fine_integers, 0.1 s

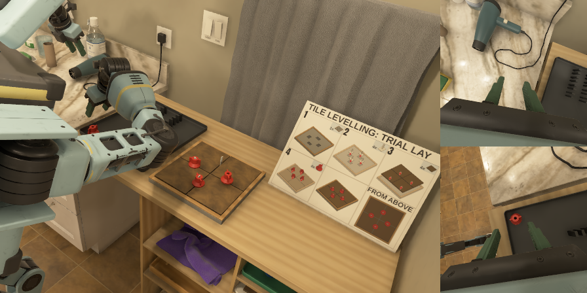R 441 177 122, -6 48 -88, 100 10 -1, 58. L 539 446 217, 41 11 -90, 26 -97 0, 40. Base. Camera -92 -742 752, 66 48 -59, 66 -74 13
44137,17694,12189,-18379,-20144,-4533,5804,53943,44609,21703,-29835,-3922,-6690,3973,0,0,0

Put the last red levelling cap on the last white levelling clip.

43796,19588,8598,-18345,-20683,-4112,5804,53948,44589,21708,-29842,-3918,-6698,3973,2,-5,0
